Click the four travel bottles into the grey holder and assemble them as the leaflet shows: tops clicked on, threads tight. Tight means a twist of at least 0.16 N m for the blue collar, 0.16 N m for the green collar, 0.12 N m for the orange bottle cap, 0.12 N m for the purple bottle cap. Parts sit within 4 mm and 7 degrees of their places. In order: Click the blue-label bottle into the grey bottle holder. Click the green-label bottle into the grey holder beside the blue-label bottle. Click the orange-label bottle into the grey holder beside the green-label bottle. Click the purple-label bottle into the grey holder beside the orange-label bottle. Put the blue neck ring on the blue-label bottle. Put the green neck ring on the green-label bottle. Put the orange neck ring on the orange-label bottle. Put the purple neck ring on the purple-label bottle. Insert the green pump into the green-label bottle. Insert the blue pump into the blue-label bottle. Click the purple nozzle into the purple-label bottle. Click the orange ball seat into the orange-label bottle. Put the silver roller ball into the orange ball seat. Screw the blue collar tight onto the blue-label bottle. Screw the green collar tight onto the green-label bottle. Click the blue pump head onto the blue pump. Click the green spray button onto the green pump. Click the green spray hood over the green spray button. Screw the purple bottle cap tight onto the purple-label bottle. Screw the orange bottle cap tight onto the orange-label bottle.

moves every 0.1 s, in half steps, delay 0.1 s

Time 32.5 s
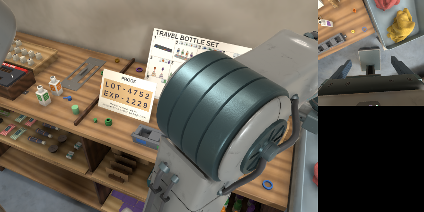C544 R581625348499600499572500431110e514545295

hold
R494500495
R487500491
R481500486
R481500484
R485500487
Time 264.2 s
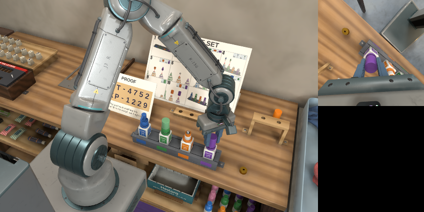C544 R544683399500600500404500473029e480564409

R500502502500622500500
R500502502500622500500
R500502502500622500500
R500502502500622500500
R500502502500618500500
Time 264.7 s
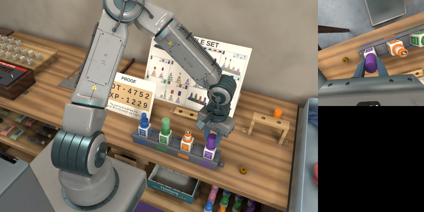C544 R544683399500600500428500570029e476573421

R496502500502598502500
R494502499502574502504
R494502499500548502500
R496502502500530500500
R494502501500516502500
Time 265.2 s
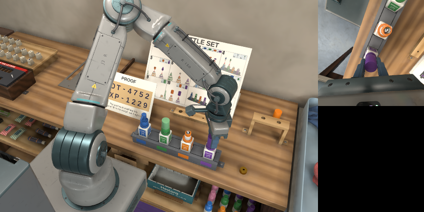C544 R544683399500600500494500600029e474580429

hold
hold
hold
hold
R494502501502502502520
hold
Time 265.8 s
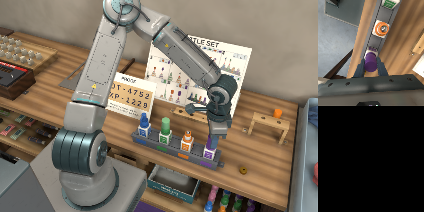C544 R544683399501600500500500600029e474581429

hold
hold
hold
hold
R500476500500500500497
R502452500500498500500e478484494
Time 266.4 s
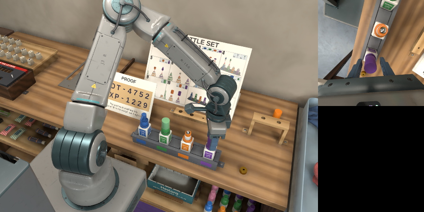C544 R544684399500600500501500600049e474580429

R506438503500492500500
R515446509498480502500
R538464525497454506500
R557484539497428510500
R576500551495406512500
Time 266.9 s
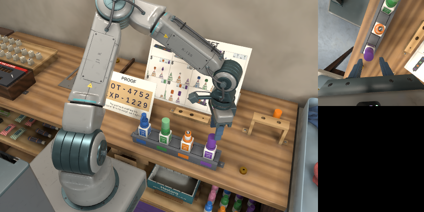C544 R547672401499600499486500599046e472576426

R584506555493396511500
R586510556493394509500
R587510556491394509500
R590510554490392505500e560550505
R591510556488392503500
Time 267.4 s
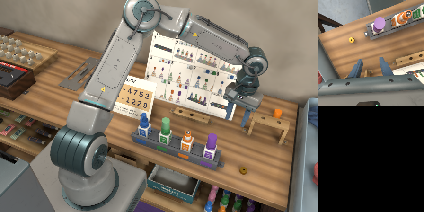C544 R567673415493599489415500553046e489584425

R591510556488392501500
R593508556486392499500
R595508558486392495500
R595508560489392493500
R595510562491394491500
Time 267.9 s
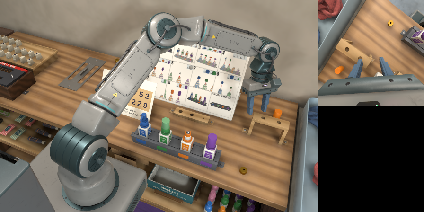C544 R592676431511597477411499455046e504598425

R597514563491394487500
R597522567493392485500
R595534566495392486500
R585554562497402486500
R572572554501418488500
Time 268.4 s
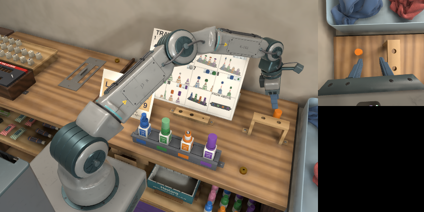C544 R613680445534594490474499403046e513606420

R547576538501446492500
R525564518503472494500
R507538507
R500514502
R500502500500500500500
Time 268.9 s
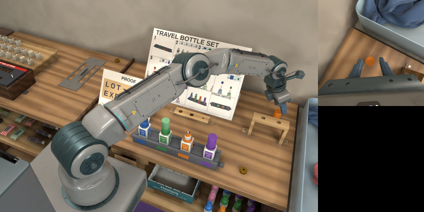C544 R624696453540591506516500401046e523618415

hold
hold
hold
R502522504
R503542506
R501550506
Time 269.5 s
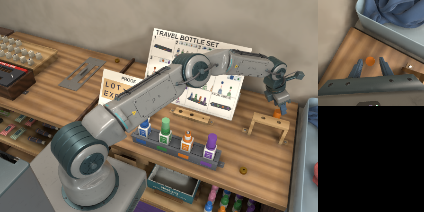C544 R624697454540591507516500401046e523620415

R502538502
R500520500
hold
hold
hold
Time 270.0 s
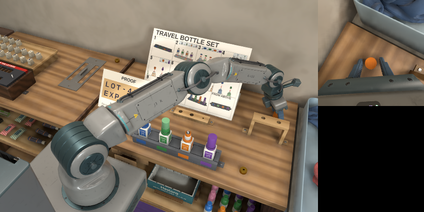C544 R625705454540591506516500401046e524626415

hold
R500500500500500500480
hold
hold
hold
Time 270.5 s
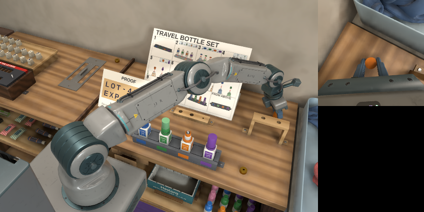C544 R624705454540591506516500401029e524626415

R498496500
R498476500500498500496
R494450497500494500500
R477418490500480500500e476406498
R457398482500460500500e465364483
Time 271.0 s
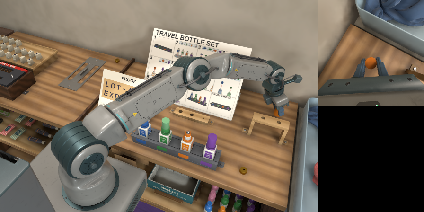C544 R624699454540591508519500402029e523622415

R430398472500436500500
R407418464500418502500
R389442456498402502500
R379456455498394500500
R376472453500392500500
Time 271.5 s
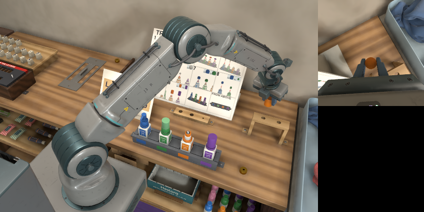C544 R603679446527591530574500433029e516585401

R374482451500390502500
R374490447498390502500
R374492445498390502500
R374494443500390502500
R377494441500390502500
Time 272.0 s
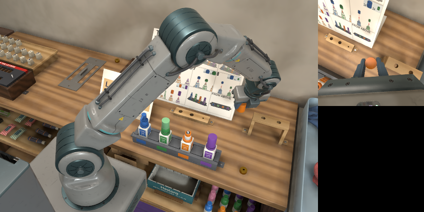C544 R571674433493592540598499520029e514570375

R377494439500392502500
R377494437498392502500
R377494435498390502500
R383494436498392500500
R393494438498400500500
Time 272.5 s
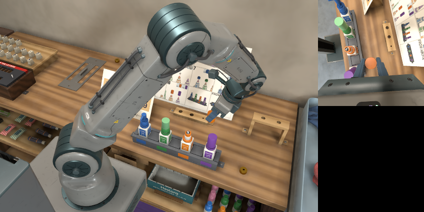C544 R541672418463591518541499591029e508564366

R407500444498412502500
R433512460498436502500
R460522474498460502500
R483518488500482500500
R496508496500494500500
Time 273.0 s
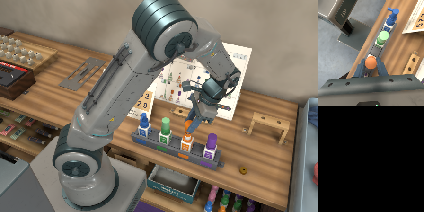C544 R523674407460591494485500599029e502559365

hold
R502500500
hold
hold
R500502502498500502500
R500506502498500504500
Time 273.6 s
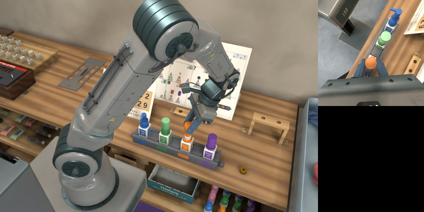C544 R523674407460591494484500599029e502560365

R502508502
R500510500
R500514500
R498518500
R500516500
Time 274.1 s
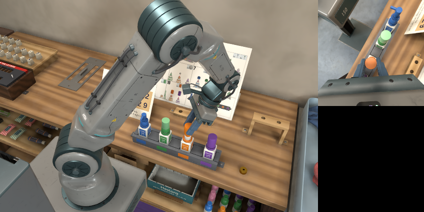C544 R523677407458591493484500599029e505561366

R500510500
R500508500
R500508500
hold
hold
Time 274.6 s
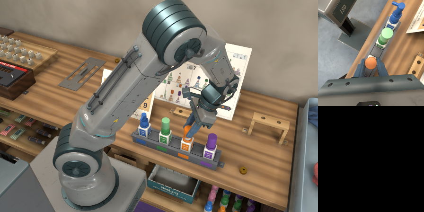C544 R523680407458591493484500599029e507563366

hold
R500504500
R500508500
hold
hold
R500502500500500500514
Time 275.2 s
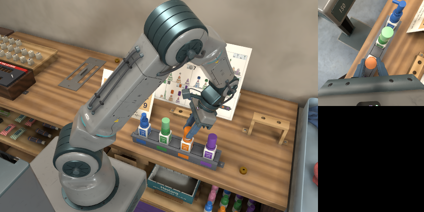C544 R523681407459591493484500599029e507563366

hold
hold
hold
R500500500500498496500
R502502500504490478500
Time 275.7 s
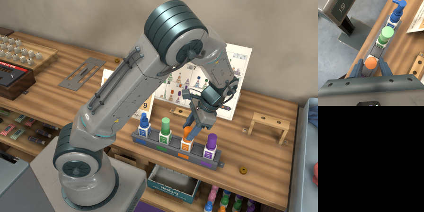C544 R523681407459591493483500599043e507563367

R504502500510480457500
R502502500515474445500
R504502500515472447500
R504502500511472465500
R502500502508474481500
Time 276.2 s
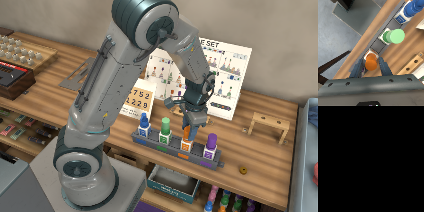C544 R524682408497600499463500593043e491553367

R502500500503484492500
hold
hold
R500500500500500500483
hold
